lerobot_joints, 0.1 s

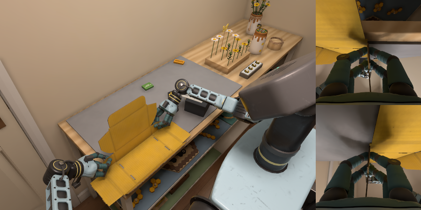R joints 36 33 -32 72 -86 80 12, 536 -143 48, 1 78 -62, -100 2 0, 0, tips 18 -4 131, 19 8 130, -19 6 130, -19 -6 130. L joints 53 43 -63 69 -62 68 5, 538 148 47, -1 -79 -61, 100 -1 0, 0, tips 19 6 129, 19 -7 130, -19 -5 130, -19 7 131. Torso joints 677. Base. Camera 40 360 846, 51 -52 -69, -72 -70 0
{"right_j1.pos": 36.4, "right_j2.pos": 33.2, "right_j3.pos": -31.6, "right_j4.pos": 72.1, "right_j5.pos": -86.3, "right_j6.pos": 79.8, "right_j7.pos": 11.8, "right_grip.pos": 0, "right_thumb_x.pos": 18.2, "right_thumb_y.pos": -4.0, "right_thumb_z.pos": 130.7, "right_index_x.pos": 18.6, "right_index_y.pos": 8.0, "right_index_z.pos": 130.5, "right_middle_x.pos": -18.6, "right_middle_y.pos": 5.7, "right_middle_z.pos": 130.1, "right_ring_x.pos": -18.6, "right_ring_y.pos": -6.2, "right_ring_z.pos": 130.2, "left_j1.pos": 53.1, "left_j2.pos": 43.2, "left_j3.pos": -63.2, "left_j4.pos": 68.8, "left_j5.pos": -61.6, "left_j6.pos": 68.0, "left_j7.pos": 5.3, "left_grip.pos": 0, "left_thumb_x.pos": 18.6, "left_thumb_y.pos": 5.6, "left_thumb_z.pos": 129.0, "left_index_x.pos": 18.6, "left_index_y.pos": -6.6, "left_index_z.pos": 130.0, "left_middle_x.pos": -18.6, "left_middle_y.pos": -5.0, "left_middle_z.pos": 129.9, "left_ring_x.pos": -18.6, "left_ring_y.pos": 7.0, "left_ring_z.pos": 131.0, "t1.pos": 677.3, "forward.pos": 0.0, "left.pos": 0.0, "turn_left.pos": 0.0}

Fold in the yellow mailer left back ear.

{"right_j1.pos": 30.8, "right_j2.pos": 36.1, "right_j3.pos": -29.4, "right_j4.pos": 79.5, "right_j5.pos": -86.9, "right_j6.pos": 73.8, "right_j7.pos": 4.3, "right_grip.pos": 0, "right_thumb_x.pos": 17.7, "right_thumb_y.pos": 22.4, "right_thumb_z.pos": 113.3, "right_index_x.pos": 18.6, "right_index_y.pos": -34.7, "right_index_z.pos": 91.6, "right_middle_x.pos": -18.6, "right_middle_y.pos": -32.6, "right_middle_z.pos": 97.4, "right_ring_x.pos": -18.6, "right_ring_y.pos": 34.7, "right_ring_z.pos": 90.3, "left_j1.pos": 48.1, "left_j2.pos": 49.2, "left_j3.pos": -61.1, "left_j4.pos": 79.6, "left_j5.pos": -63.3, "left_j6.pos": 58.5, "left_j7.pos": -0.7, "left_grip.pos": 0, "left_thumb_x.pos": 18.7, "left_thumb_y.pos": -20.6, "left_thumb_z.pos": 110.4, "left_index_x.pos": 18.6, "left_index_y.pos": 33.3, "left_index_z.pos": 94.8, "left_middle_x.pos": -18.6, "left_middle_y.pos": 33.8, "left_middle_z.pos": 95.0, "left_ring_x.pos": -18.6, "left_ring_y.pos": -36.1, "left_ring_z.pos": 92.4, "t1.pos": 677.3, "forward.pos": 0.0, "left.pos": 0.0, "turn_left.pos": 0.0}
